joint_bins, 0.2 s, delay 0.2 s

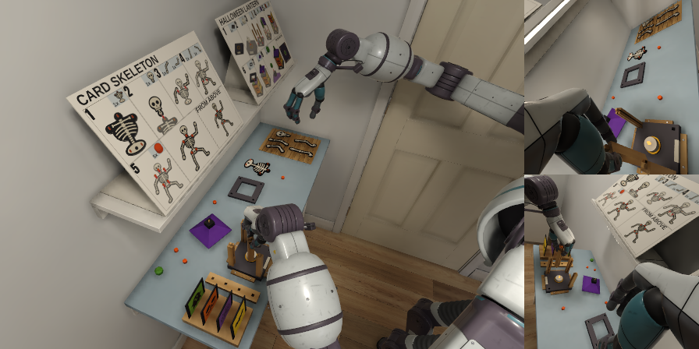R joints 99 25 -69 88 91 -72 -12, 728 88 422, -1 0 -100, 28 96 0, 45, tips 21 25 153, 30 90 155, 6 91 154. L joints 10 52 12 125 46 -76 -1, 556 454 202, 8 20 -98, -95 31 -1, 4, tips 21 -39 153, 24 -72 155, 9 -55 79. Torso joints 526. Base. Camera 161 769 958, 55 -48 -69, -63 -77 3

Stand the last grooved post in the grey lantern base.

128 128 128 128 128 128 128 96 128 128 128 128 128 128 128 128 128 139 121 115 132 104 109 155 0 128 128 128 128 128 128 128 128 128 128 128 128 128
